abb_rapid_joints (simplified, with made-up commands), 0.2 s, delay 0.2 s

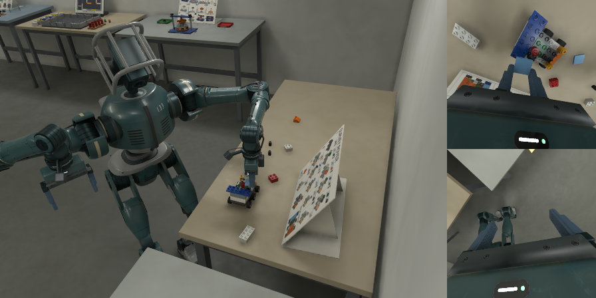R joints 140 69 -110 104 -66 112 -143, 369 -361 306, 0 0 -100, 0 -100 0, 110. L joints 100 44 -98 94 97 -89 -82, 493 217 126, 0 0 -100, -75 66 0, 31. Torso joints 305. Base. Camera 1295 -411 996, -69 44 -58, 58 81 -7
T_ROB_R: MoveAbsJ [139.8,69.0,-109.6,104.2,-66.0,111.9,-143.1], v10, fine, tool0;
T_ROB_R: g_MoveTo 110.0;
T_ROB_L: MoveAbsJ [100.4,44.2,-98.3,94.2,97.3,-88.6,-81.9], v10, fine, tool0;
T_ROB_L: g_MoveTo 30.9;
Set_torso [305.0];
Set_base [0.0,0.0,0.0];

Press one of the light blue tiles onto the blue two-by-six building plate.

T_ROB_L: MoveAbsJ [100.2,42.3,-97.7,96.3,97.3,-88.5,-93.6], v80, fine, tool0;
T_ROB_L: g_MoveTo 0.0;
Set_base [0.1,0.0,0.0];
